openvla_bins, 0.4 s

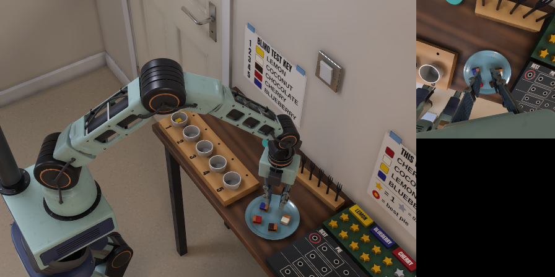R 189 172 1564, 2 67 74, 93 26 -26, 28. Base. Camera 2164, -2 -67 -74

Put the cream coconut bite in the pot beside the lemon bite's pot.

148 152 119 129 138 141 51 128 128 128
